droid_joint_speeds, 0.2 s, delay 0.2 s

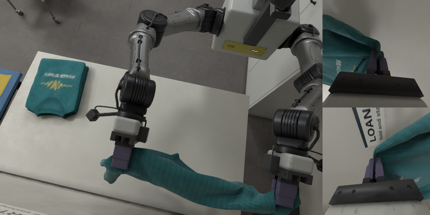R joints 125 36 -106 49 87 -38 -70, 774 -389 648, 97 0 -24, -24 0 -97, 3. L joints 114 -6 -74 33 42 -58 -44, 774 -11 648, 97 0 -24, 24 0 97, 4. Torso joints 305. Base. Camera 794 -305 1138, -34 -4 -94, -21 98 3

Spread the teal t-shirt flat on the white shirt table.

[-0.11, 0.05, -0.04, 0.10, -0.21, 0.25, 0.24, 1.00, -0.13, 0.06, -0.09, 0.14, -0.24, 0.16, 0.27, 1.00, 0.000, 0.000, 0.000, 0.00]
